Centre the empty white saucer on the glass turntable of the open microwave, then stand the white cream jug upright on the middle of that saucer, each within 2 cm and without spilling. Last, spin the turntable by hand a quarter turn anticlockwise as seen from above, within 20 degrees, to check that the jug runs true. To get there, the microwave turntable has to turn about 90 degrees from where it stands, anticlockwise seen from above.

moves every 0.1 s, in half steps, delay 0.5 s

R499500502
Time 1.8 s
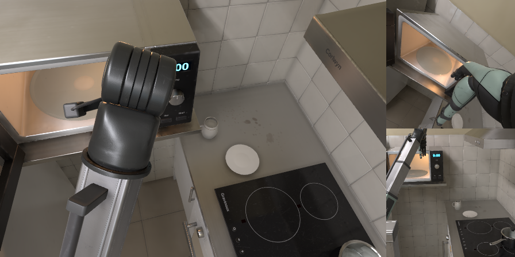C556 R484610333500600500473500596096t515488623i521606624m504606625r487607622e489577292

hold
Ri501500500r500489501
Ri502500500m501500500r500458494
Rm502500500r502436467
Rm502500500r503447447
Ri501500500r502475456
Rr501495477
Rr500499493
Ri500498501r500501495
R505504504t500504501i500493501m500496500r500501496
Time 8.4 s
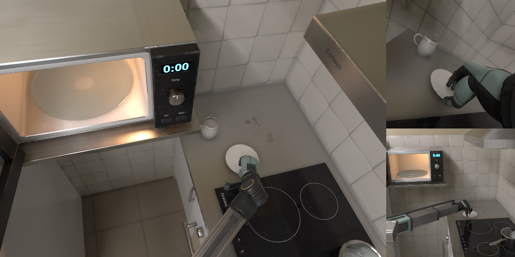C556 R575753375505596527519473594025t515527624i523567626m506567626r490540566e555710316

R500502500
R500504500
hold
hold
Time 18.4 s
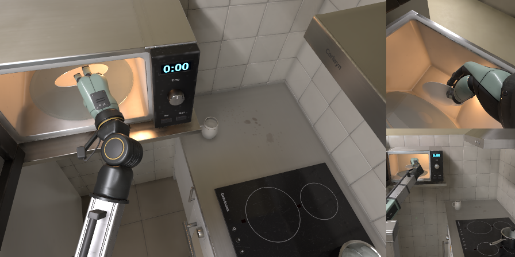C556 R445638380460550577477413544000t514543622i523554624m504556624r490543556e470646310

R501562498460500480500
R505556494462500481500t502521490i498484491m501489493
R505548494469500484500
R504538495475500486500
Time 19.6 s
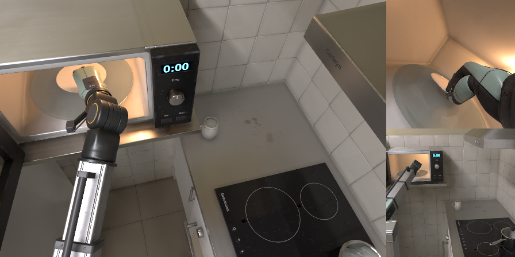C556 R440657389474582550462443573001t514538624i520552622m505554621r490543556e465641322

Rt500499500i500501500m500501500
hold
Rt500500499i500501500m500502500
Ri500501500
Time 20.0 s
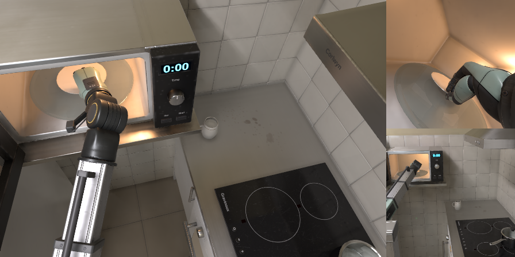C556 R441658389474583549462444574001t513537624i520552622m506555621r490543556e465640323

Rt500497500i499503501m500503501
Rt500495500i499505501m500503501
Rt500495500i499505500m500502500
Rt500494501i500503500m500500499
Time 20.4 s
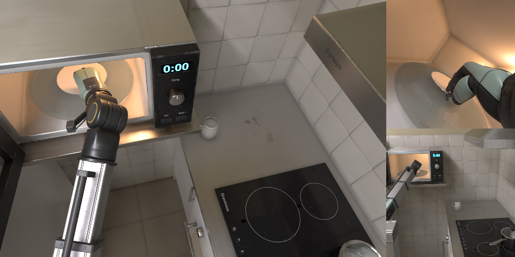C556 R441658389475584549461445574004t513535624i520554622m506555621r490543556e465640323

R501500498t500494501i500499500m500499500
R504498491m500499500
R509496482t500494501i500497500
R515492471
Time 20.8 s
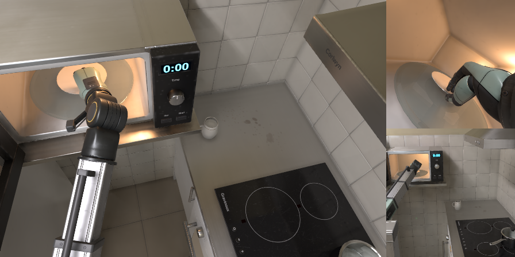C556 R441658389475584548461446574008t513534623i519557623m506558622r490543556e465640323

R520484460502500501500t500495501
R531468443508498503500t500496501
R540452427511498506500t501499501i501502501m500501501r500499502
R549440409517496508500t501501500i502505501m500504502r500499505
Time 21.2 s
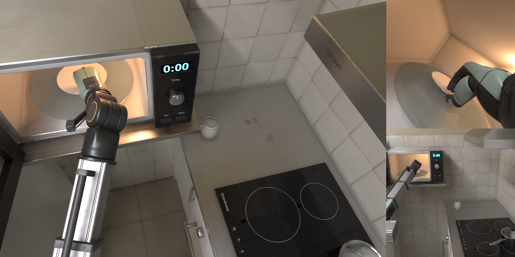C556 R441658389475584548461446574010t513533623i519557623m506558622r490543556e465640322

R556438397520494510500i503507502m500505503r500498508
R559444389520492513500m501505502r500498507
R563452387520490513500i502504501r500499505
R562462392519490512500t501500500
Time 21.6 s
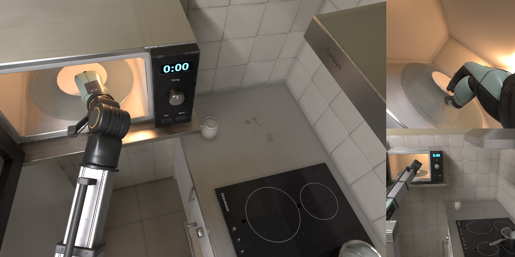C556 R443656383474583549461445574014t513528624i519556623m506558622r490543556e467639317

R558470401517492510500r500500502
R544478423514494508500r500500501
R531486446m500501500
R517492470505496504500
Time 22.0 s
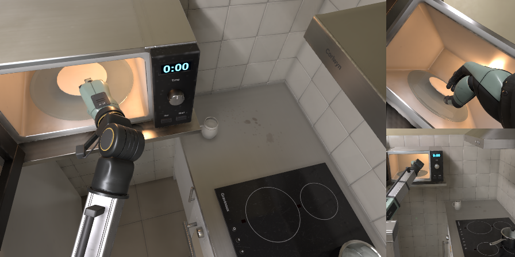C556 R453646366468576557463435566019t514529624i522563625m506563625r490540564e478637297

hold
hold
R500500500500500500500
hold
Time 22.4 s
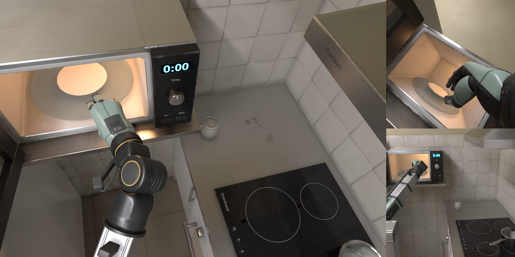C556 R461641351462568562464427558020t515529624i523564625m507564625r490540566e486638284

hold
R508508499498502503500t500496500i500505500m500504500
R522520497497504508500t500493500i500508500m500508500
R547542488495508516500t500490500i500511500m500510500
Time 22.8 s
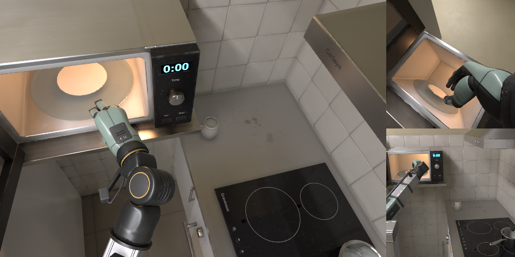C556 R462640348460567563464426556021t515529624i523564625m507565625r490540566e488639283

R570562483492512524500t500489500i500511500m500511500
R592580474490514530500t500488500i500511500m500511500
R605590471489516534500t500488500i500511500m500511500
R613596470488518536500t500488500i500511500m500511500
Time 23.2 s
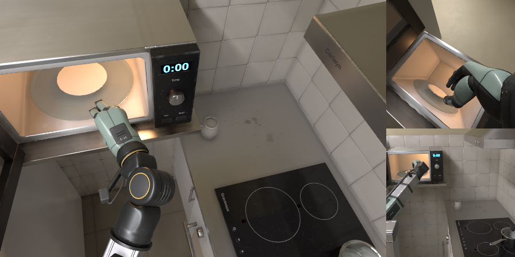C556 R463641348460567563465426557027t515526624i523568625m507568625r490540566e488640282

R615600471487518538500t500488500i500511500m500511500
R615602477487520538500t500488500i500511500m500512500
R613604483485518539500t500488500i500510500m500512500
R612606492487518540500t500489499i500511499m500512500
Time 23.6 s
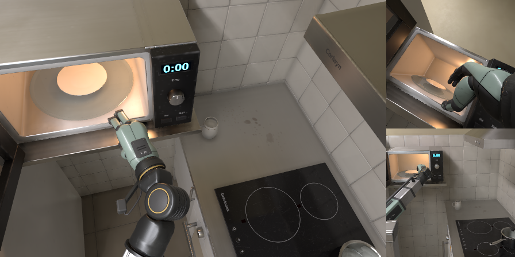C556 R476652344454563562480424562055t515512624i523582625m507582625r490540566e497651277

R612608502487518540500t500491498i500509499m500510500
R609608515485518539500i500506499
R608610527484516541500i500503499
R603608540483516540500
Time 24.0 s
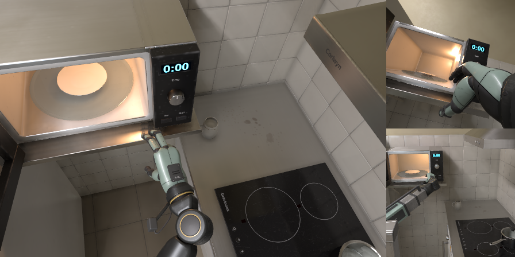C556 R494667340448557563503427568084t515497625i523596625m507596625r490540566e509667271

R599608552485514539500i500501500
R592604567485514536500
R588600579485514536500
R581594592486514535500
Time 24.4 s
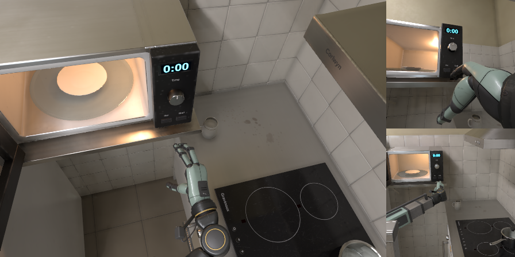C556 R511684341442549564525435572096t515489623i523605624m507606625r490540566e520682271

R577590601486512535500
R572586607487512533500
R569584610487510533500
R568580612487510533500
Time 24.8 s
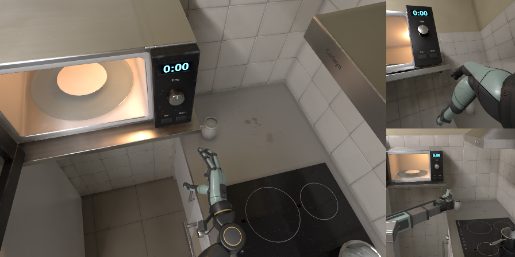C556 R526700351437541565542448574096t515488623i524606624m507606625r490540566e532697279

R567580614487510533500
R570580613485512534500
R571580612486512535500
R571582609486512535500
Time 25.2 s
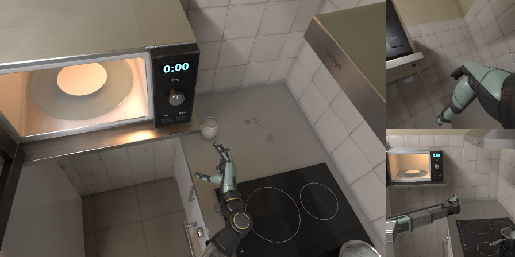C556 R538714367433533567556463574096t515488623i523606624m507606625r490540566e542709294

R566584608487510533500
R554584604490510530500
R536580598491508526500
R515566576494506518500
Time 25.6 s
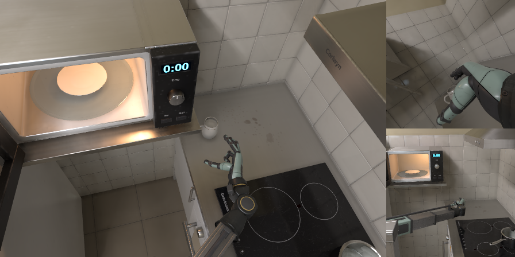C556 R547725382431526568564477573096t515488623i523606624m507606625r490540566e549717306

R499546554
R494526528
R495510514
hold
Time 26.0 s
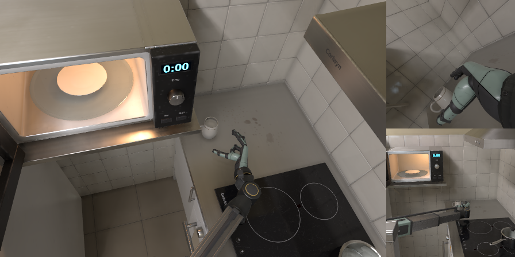C556 R558739401431517570571495570096t515488623i523606624m507606625r490540566e559731326

hold
hold
hold
hold
